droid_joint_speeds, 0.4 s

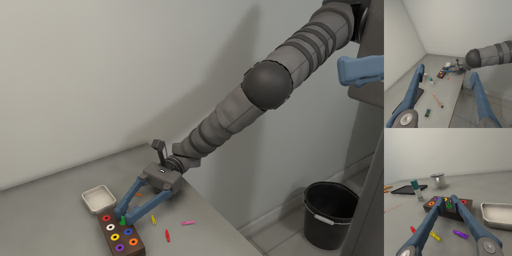R joints 79 -12 138 85 36 -115 78, 683 -306 46, 94 33 -9, 33 -94 0, 15. L joints 77 53 -56 135 -114 53 -13, 450 11 420, 39 -85 -36, -90 -28 -33, 124. Camera 876 202 566, -52 -69 -49, -80 60 0

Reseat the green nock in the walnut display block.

[0.11, -0.04, -0.01, 0.12, -0.02, -0.02, 0.05, 0.88, 0.00, 0.00, 0.00, 0.00, 0.00, 0.00, 0.00, 0.00]
